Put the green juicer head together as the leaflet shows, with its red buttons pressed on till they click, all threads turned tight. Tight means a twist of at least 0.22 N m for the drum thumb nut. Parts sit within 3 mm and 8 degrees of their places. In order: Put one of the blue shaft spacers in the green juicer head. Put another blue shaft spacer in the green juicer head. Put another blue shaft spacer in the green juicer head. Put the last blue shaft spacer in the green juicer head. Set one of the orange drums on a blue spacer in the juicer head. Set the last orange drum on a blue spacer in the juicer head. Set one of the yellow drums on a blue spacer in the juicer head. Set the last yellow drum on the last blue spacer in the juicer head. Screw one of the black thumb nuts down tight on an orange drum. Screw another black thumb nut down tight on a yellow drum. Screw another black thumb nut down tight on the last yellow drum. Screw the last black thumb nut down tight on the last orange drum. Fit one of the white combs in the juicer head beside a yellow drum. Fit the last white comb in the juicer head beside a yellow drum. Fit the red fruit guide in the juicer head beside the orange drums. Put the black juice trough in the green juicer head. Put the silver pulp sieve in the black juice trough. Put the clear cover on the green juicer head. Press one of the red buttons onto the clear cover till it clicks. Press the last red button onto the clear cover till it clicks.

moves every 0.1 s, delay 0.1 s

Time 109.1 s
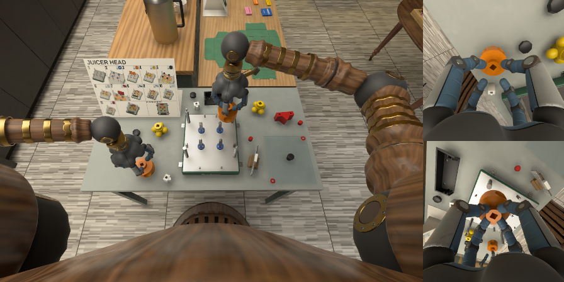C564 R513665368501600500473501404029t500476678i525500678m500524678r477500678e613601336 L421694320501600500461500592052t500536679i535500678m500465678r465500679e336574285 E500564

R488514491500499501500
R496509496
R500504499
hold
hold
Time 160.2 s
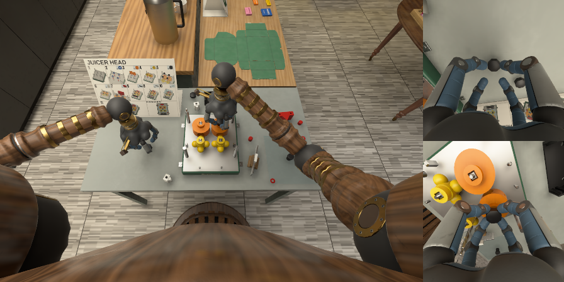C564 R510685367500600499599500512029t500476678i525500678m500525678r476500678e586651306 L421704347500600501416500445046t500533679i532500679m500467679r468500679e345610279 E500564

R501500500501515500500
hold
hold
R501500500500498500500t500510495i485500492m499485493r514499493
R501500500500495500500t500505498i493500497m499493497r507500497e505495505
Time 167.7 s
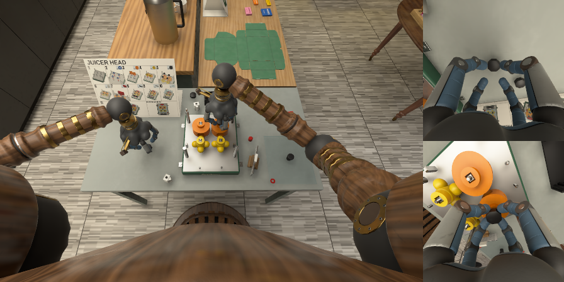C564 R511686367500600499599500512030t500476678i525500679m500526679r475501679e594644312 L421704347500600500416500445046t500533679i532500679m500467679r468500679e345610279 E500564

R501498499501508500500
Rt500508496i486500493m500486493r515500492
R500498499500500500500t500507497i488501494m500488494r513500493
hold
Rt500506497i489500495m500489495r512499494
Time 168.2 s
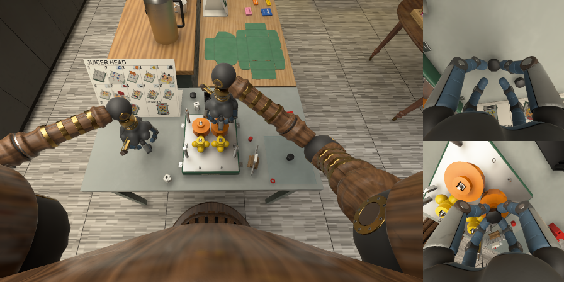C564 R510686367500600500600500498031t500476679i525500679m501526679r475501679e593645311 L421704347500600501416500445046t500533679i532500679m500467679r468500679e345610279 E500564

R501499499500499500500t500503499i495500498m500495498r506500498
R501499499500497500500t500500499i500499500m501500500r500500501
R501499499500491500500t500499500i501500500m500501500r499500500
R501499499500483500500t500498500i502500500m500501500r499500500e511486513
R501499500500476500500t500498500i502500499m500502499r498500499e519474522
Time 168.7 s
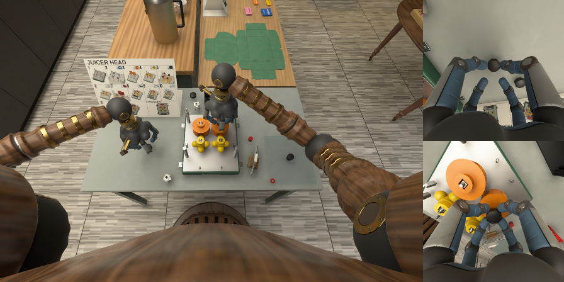C564 R510686367501600500599499513034t500474679i527500679m500528679r474500680e596642314 L421704347500600501416500445046t500533679i532500679m500467679r468500679e345610279 E500564

R501499500500472500500t500496500i504500499m500503499r496500499e517473521
R502499499500470501500t500496500i504500500m500505499r494500499
R501499499499463501500t500496500m500503500e512479514
R501499499499454500500r498500500
R501499499500449500500e511472519
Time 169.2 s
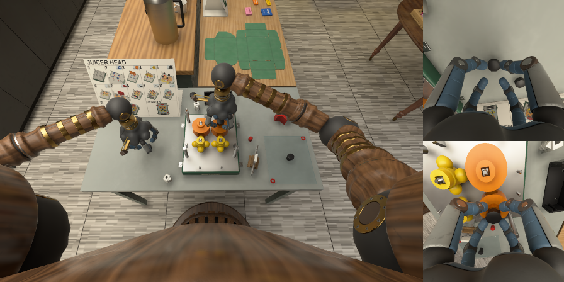C564 R510686367501600500561499580044t500469679i531500679m500532678r468500679e604629323 L421704347500600501416500445046t500533679i532500679m500467679r468500679e345610279 E500564

R501499499500448501500
R502499499499449501500e509472516
R501499499499450500500
R501499500500451500500e505474515
R501499499500455501500
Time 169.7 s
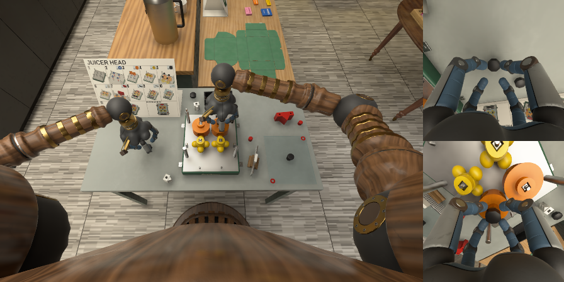C564 R511686367501600501469500595044t500468679i531500679m500532679r468500679e608613332 L421704347500600500416500445046t500533679i532500679m500467679r468500679e345610279 E500564

R501499499500459501500e502486507
R501499498499458500500
R501499499500454500500
R501499499500451500500
R501499499500451500500
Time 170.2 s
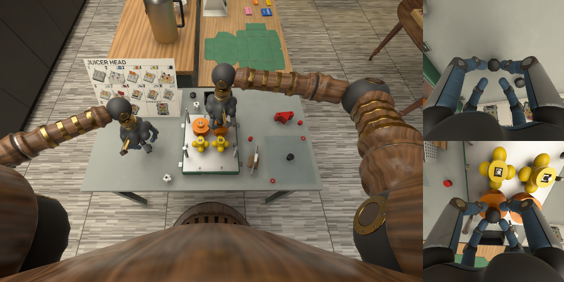C564 R510686367500600500411500545044t500468679i531500679m500532679r468500679e610604337 L421704347500600501416500445046t500533679i532500679m500467679r468500679e345610279 E500564

R501499499500451500500e499477511
R501499499500452500500
R501499499500452500500
R501499499500451500500e496479509
R501499499500451500500
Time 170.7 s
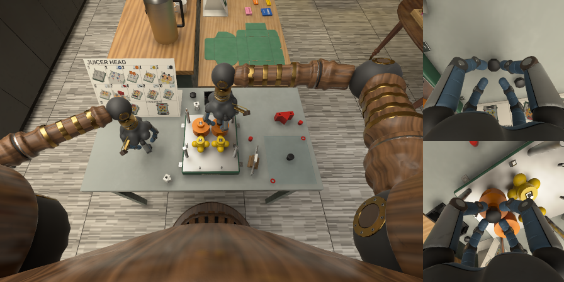C564 R510686367500600501416500446044t500468679i531500679m500532679r468500679e609592342 L421704347500600501416500445046t500533679i532500679m500467679r468500679e345610279 E500564

R501499500500452500500
R501499499499452500500e496483507
R501499499499452500500
R501499499500452500500e494482507
R501499499500452501500
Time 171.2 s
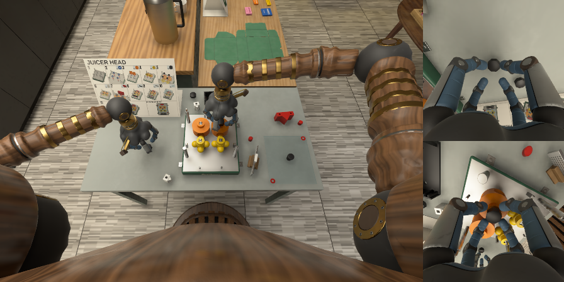C564 R510686367500600500484500401044t500468679i531500679m500532679r468500679e606581346 L421704347500600500416500445046t500533679i532500679m500467679r468500679e345610278 E500564

R501499499500452501500e495485505
R501499499500451500500
R501499499500454500500
R501499499500460500500e495488504
R501499499500471501500
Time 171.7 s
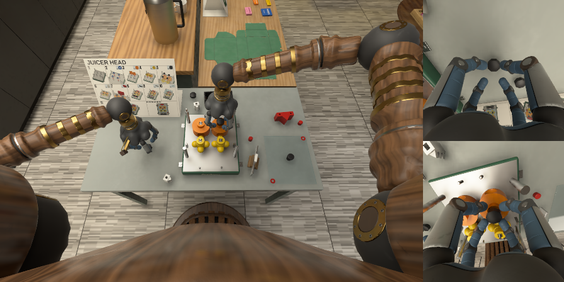C564 R510686367500600500566500425044t500468679i531500679m500532679r468500679e604573349 L421704347500600500416500445046t500533679i532500679m500467679r468500679e345610279 E500564

R502499499500486500500
hold
hold
R500500499500502501500t500502500i498500500m500499500r502500500
R500500499500504501500t500505500i495500500m500496500r504500500
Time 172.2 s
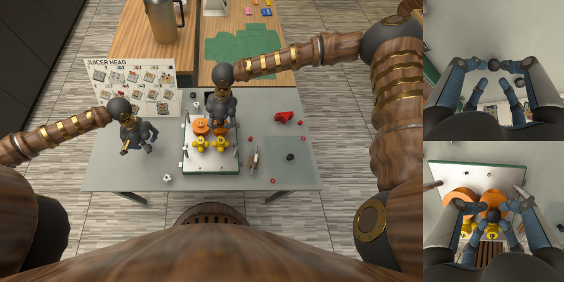C564 R510686367500600500574500433044t500469679i531500679m500532679r468500679e604572349 L421704347500600501416500445046t500533679i532500679m500467679r468500679e345610279 E500564

R501499499500506500500r504500500
R501499499500508500500t500505500i495500500m500496500r505500500
R501499499500513500500t500505500i494500500m500496500r505500500
R501499499500520500500i499500499m500495500r505500500e501505499
R501500498501532500500t500501499i497501498m500499499r501500499
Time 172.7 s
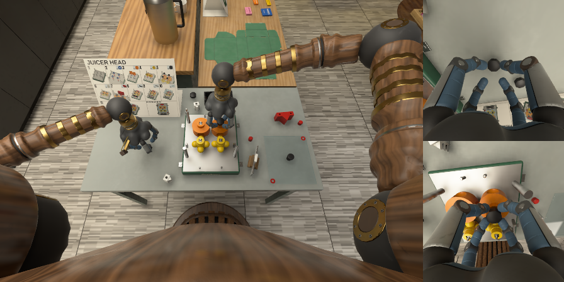C564 R510686367500600500551500414033t500475679i527500680m500528680r474500680e605574348 L421704347500600501416500445046t500533679i532500679m500467679r468500679e345610278 E500564

R501500498501542500500t500505497i490501495m500492496r508500496
R502500498500546500500t500509495i483501492m499486493r514500493e503515496
R501500498500548500500t500512493i480501490m499483491r517500491
R501499498500548500500t500512494m500484492e503516495
R501499498500548500500
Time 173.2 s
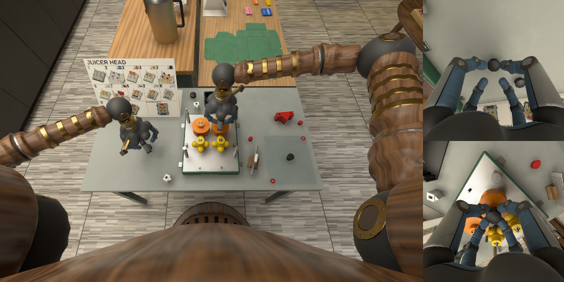C564 R511686367500600500465500406031t500476678i525499679m500526678r475500678e607582345 L421704347500600500416500445046t500533679i532500679m500467679r468500679e345610278 E500564

R500499498500549500500e502517495
R500499498500549500500
R500499498500548500500
R500499498500548500500e502519493
R500499498500548500500
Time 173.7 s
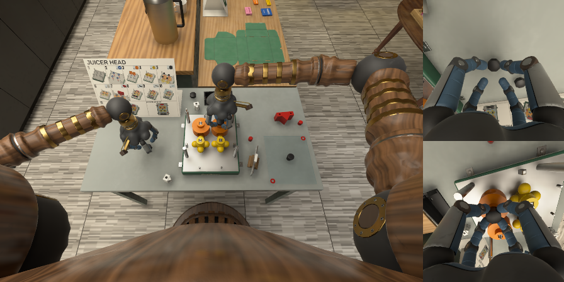C564 R511686367500600500404500473031t500476678i525500679m500526678r475500678e609592342 L421704347500600501416500445046t500533679i532500679m500467679r468500679e345610278 E500564

R500499498500548500500
R499499498500548501500e500522491
R499499498501549500500i483500491
R499499498500550500500
R499499499500550501500e498524489
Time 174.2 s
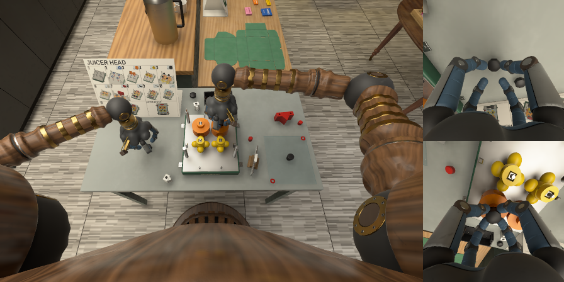C564 R511686367500600500416500555031t500476678i525500678m499526678r475499678e609605336 L421704347500600501416500445046t500533679i532500679m500467679r468500679e345610278 E500564

R499499499500551500500m502485493
R499499499500551500500
R499499499501550500500e495525487
R499499499501550500500
R500499499501551500500e492526486
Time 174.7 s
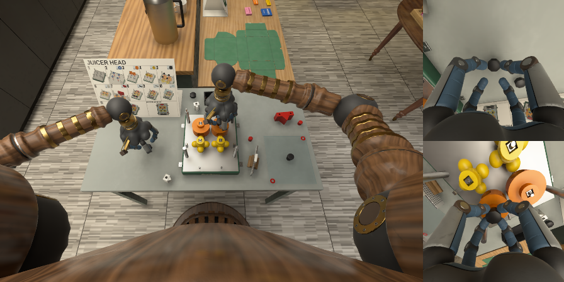C564 R510686367501600500498500600031t500476678i525500678m500526678r475500678e607619329 L421704347500600501416500445046t500533679i532500679m500467679r468500679e345610279 E500564

R500499499501551500500
R500499500500551500500i483499491r517501491e489527484
R500499500500552501500
R500499500501553500500e485527483
R500499500501554500500
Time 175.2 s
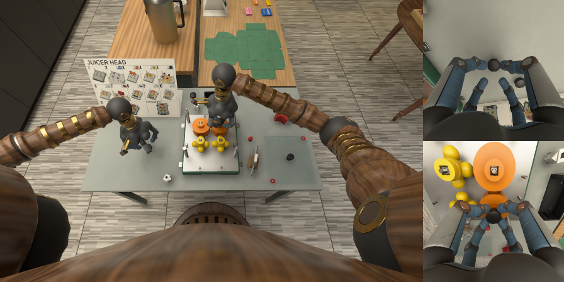C564 R510686367500600499583500555031t500476678i525499678m500526678r475500678e601635319 L421704347500600501416500445046t500533679i532500679m500467679r468500679e345610279 E500564

R500499500501548500500e483523484
R501499499501538500500
R501499499500524500500
R501499499500510500500
Rt500509495i486499493m501487493r514500493
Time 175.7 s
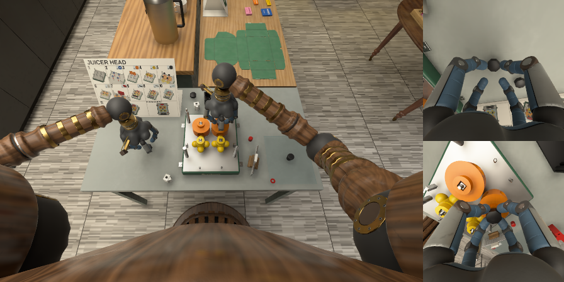C564 R511686367500600499600500498031t500476678i525499678m500526678r475500678e595644312 L421704347500600500416500445046t500533679i532500679m500467679r468500679e345610279 E500564

Rt500507496i488499495m501490495r511500494
Ri489499495r511500495
R501499500500499500500t500504499i494500498m501495498r505500498
R501499500500498500500t500501500i499500500m500500501r500501500
R501499500500492500500t500499500i501500500m500501500r499500500e504493507
R501499499500483500500t500499499i502500499m500501499r499500499
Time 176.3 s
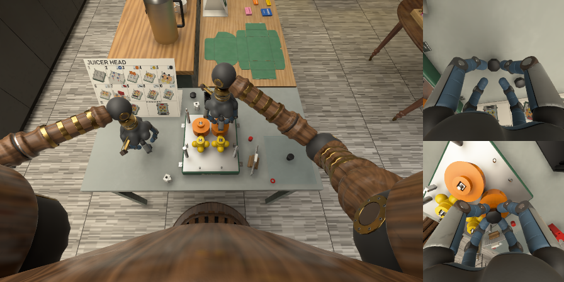C564 R510686367500600500600500504033t500475679i526500679m500528679r473500679e596642314 L421704347500600501416500445046t500533679i532500679m500467679r468500679e345610279 E500564

R502499499500473500500t500498499i502500499m500502499r499500499e510485512
R501499499500462500500t500497500i504500500m500503500r497500500
R501499499500454500500t500496500m500503500e515475518
R501499499500449501500m500501500r497501500
R501499499500448501500i502500500r499500500e514471519
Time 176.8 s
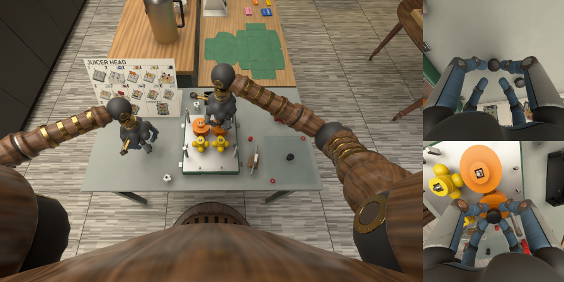C564 R511686367501600500577499564040t500471678i530500679m500530678r470500678e603631322 L421704347500600501416500445046t500533679i532500679m500467679r468500679e345610279 E500564

R501499499500449500500t500499500m500501500r499500500
R501499499499449500500t500499501m500501501e509472518
R501499499499449501500
R501499499499450501500r499500500e507473515
R501499499500450500500t500499500
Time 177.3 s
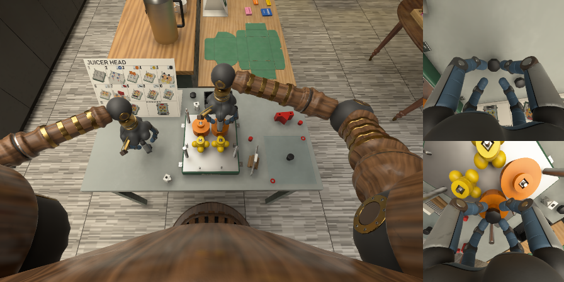C564 R510686367500600500478500598043t500469679i531500679m500532679r469500678e608616331 L421704347500600501416500445046t500533679i532500679m500467679r468500679e345610279 E500564

R501499500500449500500
R501499499499450500500e502475513
R501499499499451500500
R501499499500452501500e502476511
R501499499500452501500
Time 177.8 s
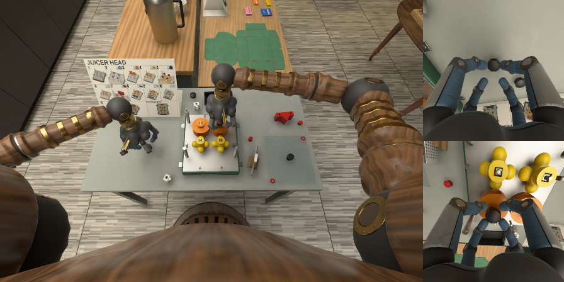C564 R510686367500600500408500538044t500468679i531500679m500532679r469500678e610602338 L421704347500600500416500445046t500533679i532500679m500467679r468500679e345610279 E500564

R501499499500452500500
R501499499500452500500e497478510
R501499499500452500500
R501499499500451500500
R501499499500451500500e496481508
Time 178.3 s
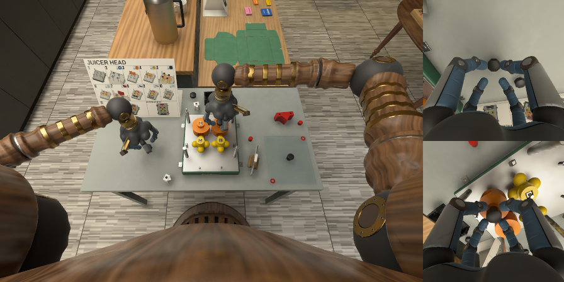C564 R510686367500600500410500457044t500468679i531500679m500532679r469500678e609590343 L421704347500600501416500445046t500533679i532500679m500467679r468500679e345610279 E500564

R501499499500452500500
R501499499500452500500
R501499499500452500500e495481507
R501499499500452500500
R501499499500451500500
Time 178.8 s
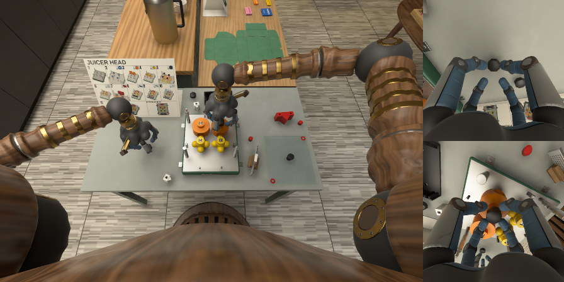C564 R511686367500600500482500402044t500468679i531500679m500532679r469500678e606580347 L421704347500600500416500445046t500533679i532500679m500467679r468500679e345610279 E500564

R501499499499451500500
R501499499499452500500e494486505
R501500499500457501500
R501499499500463501500e496490503
R502499498500477500500
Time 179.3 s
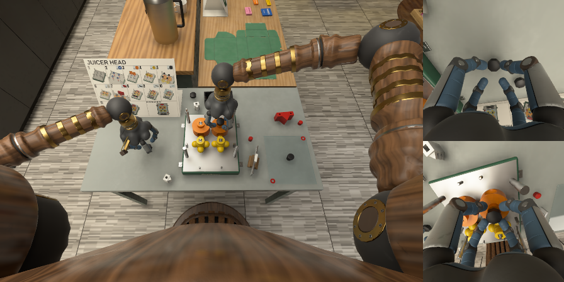C564 R510686367500600500564500424044t500468679i531500679m500532679r469500678e604573349 L421704347500600501416500445046t500533679i532500679m500467679r468500679e345610278 E500564

R501499499500492500500
hold
hold
R501499499501502500500t500502500i499500500m500498500r501500501
R501499499501504500500t500505500i495500500m500495500r504500501
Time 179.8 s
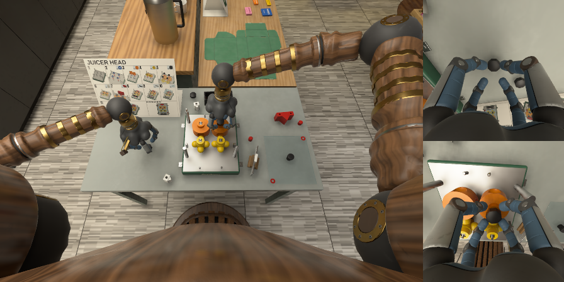C564 R511686367500600500574500432043t500468679i531500679m500531679r469500679e603572349 L421704347500600500416500445046t500533679i532500679m500467679r468500679e345610278 E500564

R501499499500506500500m500494500r504500500
R501499499500508500500t500505500i495500500m500494500r506500500
R501500499500513500500t500505500i495500500m500494500r506500500
R501500499500520501500t500505500i499500500m500499499r505500500e501504499
R501500499500531500500t500502499i495501498m499494497r504500498
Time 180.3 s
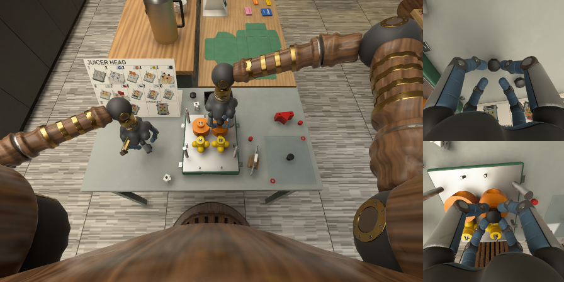C564 R510686367500600500561500420033t500474679i527499680m501527680r474500680e604573348 L421704347500600501416500445046t500533679i532500679m500467679r468500679e345610279 E500564

R501500499500542500500t500506496i488501494m499487493r510500494
R501500499500547500500t500511493i482501490m499480490r516499490
R501500499500548500500t500512494i481501490m499480490r517500491e505516495
R501499499500548500500t500511494
R501499499500548500500
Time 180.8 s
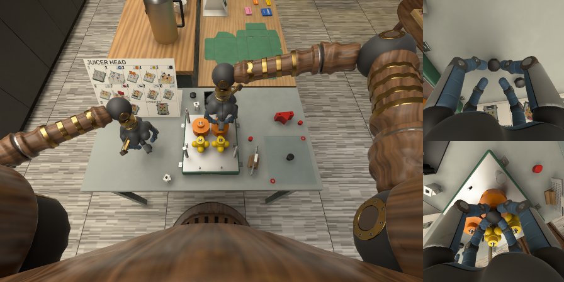C564 R511686367500600500482499402030t500475678i525500678m500526679r475500678e607582346 L421704347500600501416500445046t500533679i532500679m500467679r468500679e345610278 E500564

R501499499501548500500i483500491e504517494
R501499499501548500500m501481491
R500499499500549500500e501518494
R500499499500549500500
R501499499500548500500
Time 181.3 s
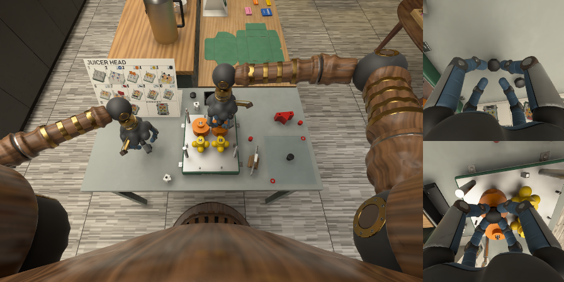C564 R511686367500600500410500456030t500475678i525499678m500525679r475500678e609592342 L421704347500600501416500445046t500533679i532500679m500467679r468500679e345610278 E500564

R501499499500548500500e501519493
R501499499500548500500
R501499499500548500500
R501499499500549500500e498522491
R500499499500549500500
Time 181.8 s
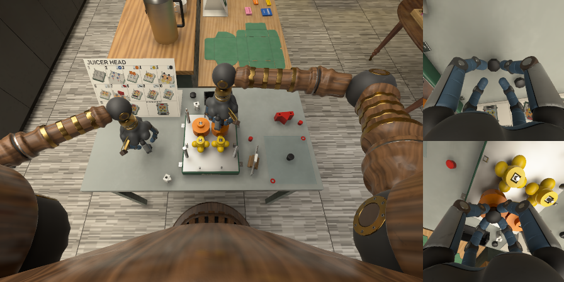C564 R511686367500600500411500546030t500475678i525499678m500525679r475500678e610604336 L421704347500600501416500445046t500533679i532500679m500467679r468500679e345610278 E500564

R500499499500549500500
R500499499500550500500e495524489
R500499498500551499500
R500499498500551500500
R500499499501551500500e493525486
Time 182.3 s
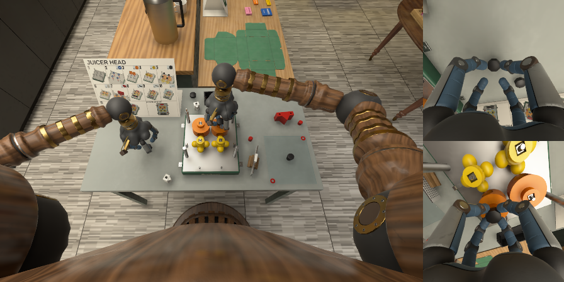C564 R511686367500600500487501599031t500475678i525498678m501525679r475500678e608619329 L421704347500600500416500445046t500533679i532500679m500467679r468500679e345610279 E500564

R500499499501551500500i483503492m498482491
R500499499500551500500e489526485
R499499499500553500500i482506491m495482491r515497492
R500499499500546500500t500512494i483510491m491482490r516492491e487523486
R501499499501531500500i485514492m487482491r518486491
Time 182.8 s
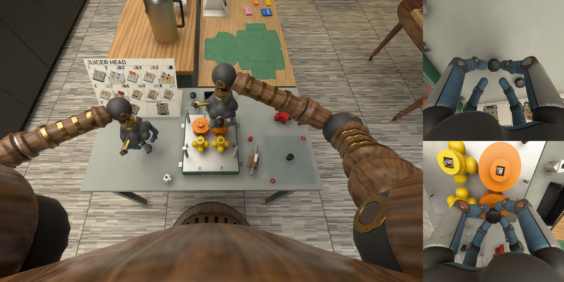C564 R510686367500600499574500567029t500476678i523494678m508524679r474508678e602633320 L421704347500600500416500445046t500533679i532500679m500467679r468500679e345610279 E500564

R501499498501521500500
R501499498500519500500i486512493m486483491r517485491
R501499499500494500500e501495504
Ri486513493m485483491
hold
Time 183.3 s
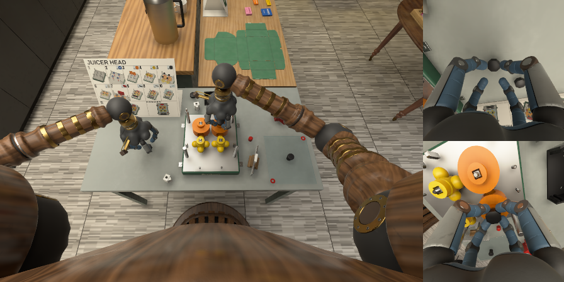C564 R511687367500600500585500553029t500475678i523499678m503524679r474502678e602634319 L421704347500600501416500445046t500533679i532500679m500467679r468500679e345610279 E500564

hold
Ri486506493
R501500498t500506497i492503496m496490495r510496495
Rt500501500i499500500m500499500r501499500e502495504
Rt500499500i501500500m500501500r499500500e504491507
R501499498t500499500i501500500m500501500r499499500e504490508
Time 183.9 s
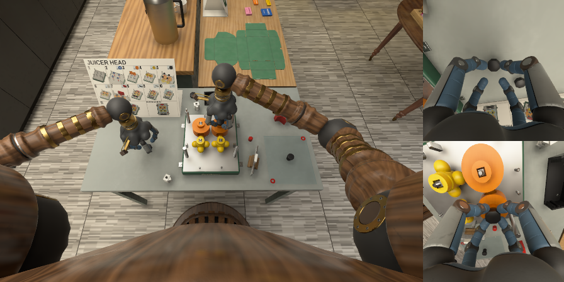C564 R511686367500600500585500553032t500474679i525500679m503526679r473502679e603632321 L421704347500600501416500445046t500533679i532500679m500467679r468500679e345610279 E500564

R501497499t500498499i502501499m499502499r498499499e503491507
R501493499t500497499i502501499m499502499r497500499e501494505
R501488499t500496500i504501500m499504500r496500500e502491507
R501482499i503500500m500503500e505482513
R501483499t500499500i503500500m500503500e506479514
